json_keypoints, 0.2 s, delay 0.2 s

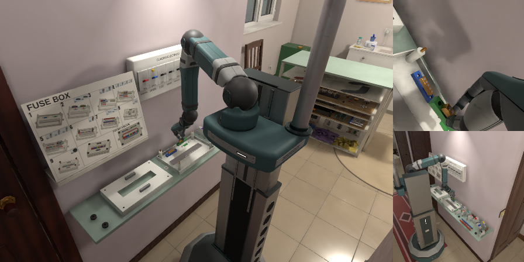R -57 -462 102, -32 1 -95, 21 -97 -9, 0, tips 16 37 124, 16 56 125, 6 45 63. Base. Camera 681 437 936, -57 -60 -56, -74 68 3
{"arm": {"points": [-18.1, -463.9, 215.9, -58.8, -452.5, 103.1, -54.6, -472.0, 101.4], "thumb": [15.7, 36.7, 124.0], "index": [16.3, 55.7, 125.1], "middle": [6.5, 45.1, 62.6]}, "base": [0.0, 0.0, 0.000]}

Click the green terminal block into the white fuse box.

{"arm": {"points": [-23.0, -456.2, 219.8, -63.3, -445.5, 106.8, -58.9, -465.6, 105.2], "thumb": [19.0, 55.7, 117.0], "index": [18.9, 37.9, 116.9], "middle": [6.5, 45.0, 62.4]}, "base": [0.0, -0.1, -0.112]}
